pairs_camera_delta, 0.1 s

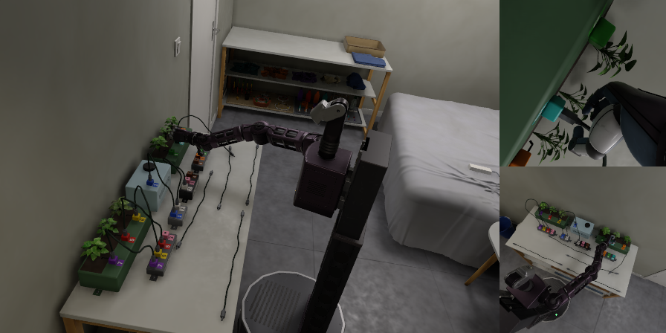R -362 -166 1836, -42 -42 81, -90 7 -43, 12, tips 14 22 90, 15 56 91, 5 38 60, -8 34 54, -18 33 48. Base. Camera 1075, 12 -82 -57

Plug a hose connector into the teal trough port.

position x=+0 y=+1 z=+1 rotation rx=-0.1 ry=+0.1 rz=-0.1 grip=+3 thumb thumb_x=+0 thumb_y=-3 thumb_z=+1 index index_x=-1 index_y=+2 index_z=+0 middle middle_x=+0 middle_y=-2 middle_z=+2 ring ring_x=+0 ring_y=+0 ring_z=+1 little little_x=+0 little_y=+0 little_z=+1 | base forward=+0 left=+0 turn_left=+0.0
